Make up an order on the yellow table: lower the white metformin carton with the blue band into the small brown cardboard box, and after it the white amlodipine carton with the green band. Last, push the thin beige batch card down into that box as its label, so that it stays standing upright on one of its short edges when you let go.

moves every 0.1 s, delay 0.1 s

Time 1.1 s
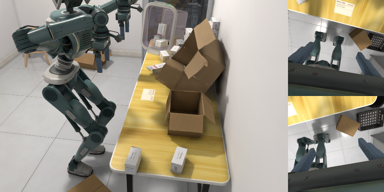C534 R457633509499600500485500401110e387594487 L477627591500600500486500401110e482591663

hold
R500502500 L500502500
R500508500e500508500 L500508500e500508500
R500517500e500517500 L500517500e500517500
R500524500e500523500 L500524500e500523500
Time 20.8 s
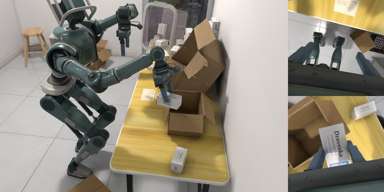C534 R538667495529593478459491409055e454647505 L477650591500600500486500401110e482614663

R546505521496489500500
R536506516497492500500
R524505510498494500500
R512503504
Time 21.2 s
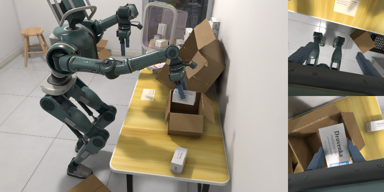C534 R553669503531593478471487405055e465639523 L477650591500600500486500401110e482614663

R505502501
hold
hold
R500508500
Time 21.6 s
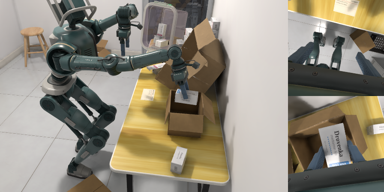C534 R554669503531592478472487405055e466639525 L477650591500600500486500401110e482615663

R500519499500499500500
R500532499501499501500
R500540499501498502500
R500545499501498502500
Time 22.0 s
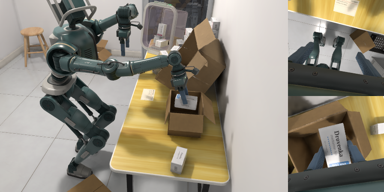C534 R554681503530593479473487405055e465646521 L477650591500600500486500401110e482615663

R501545500501498501500
R501544500
R500541500500499500500
R500534500500499500500
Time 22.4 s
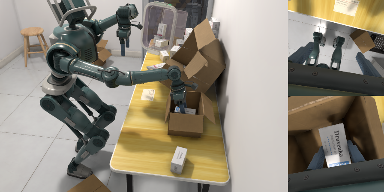C534 R554700503530593480475488404055e464656520 L477650591500600500486500401110e482615663

R500526500
R500519501
R500514501
R500507500
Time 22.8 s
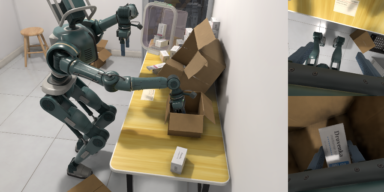C534 R554709503530593481476488404055e463660520 L477650591500600500486500401110e482615663

hold
hold
R500500500500500500515
hold
hold
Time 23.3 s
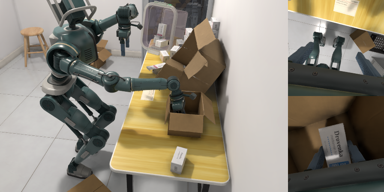C534 R554709503530593481476488404057e463660520 L477650591500600500486500401110e482615663

hold
R500495500
R500486502
R501474503
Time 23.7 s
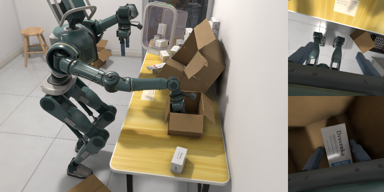C534 R554708503530593481476488404070e463659520 L477650591500600500486500401110e482615663

R501463502500501500500
R499455501500503500500
R498450500501505500500
R495454498504508499503
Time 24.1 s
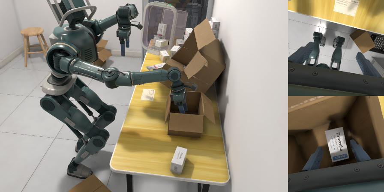C534 R555692504530593480473488404070e465650521 L477650591500600500486500401110e482615663

R492465496507512497500e498487494
R490475493509515496504e493496488
R489482492510516496500e493499486
R489486492510516496503
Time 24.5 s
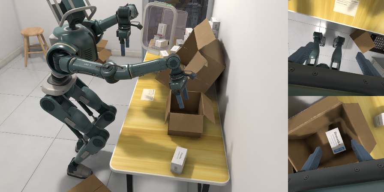C534 R551677502530594484456499410076e462646517 L477650591500600500486500401110e482614663

R490489492511516496500
R490491491511516496500
R491491490510516495500
R492494490510516495504
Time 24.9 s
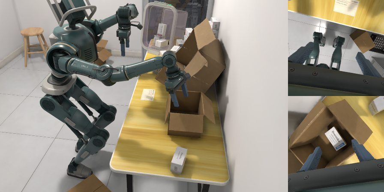C534 R547673498533594491436515424079e458647510 L477650591500600500486500401110e482614663

R492496489510515496500
R492498488511515496500
R493498487511516496500
R493498487510516496504
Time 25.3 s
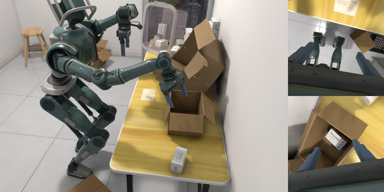C534 R543671493538592497423530444083e454649505 L477650591500600500486500401110e482614663

R493499487510516496500
R493499487510516495500
R494499487510516495500
R493499487510515496504
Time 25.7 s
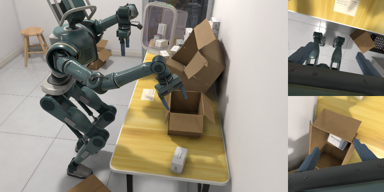C534 R541670488543590500415541466087e450652501 L477650591500600500486500401110e482614663

R494499486511515496500
R494501486511516496500
R494501486510516496500
R494501486510515495504
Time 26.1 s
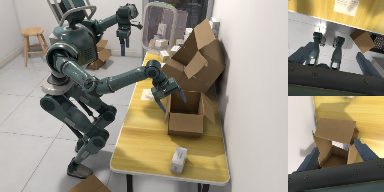C534 R537670482550587504414550497091e444655496 L477650591500600500486500401110e482614663

R495502485510515495500
R495504484510516496500e490510494
R495504485510516496500e491511495
R495504484510516496504
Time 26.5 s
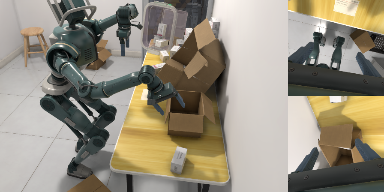C534 R535671475557582504420554524095e439659494 L477650591500600500486500401110e482614663

R496505484510516495500
R496507484511516495500
R496507483511515496500
R496508483510515496504
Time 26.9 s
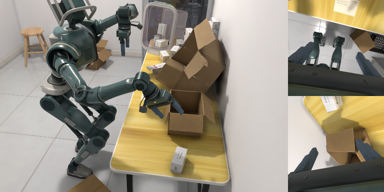C534 R533673468563578502432554550099e435663491 L477650591500600500486500401110e482614663

R497509483510516496500
R497510483510516496503
R497510483510516495500
R497511484510516495500
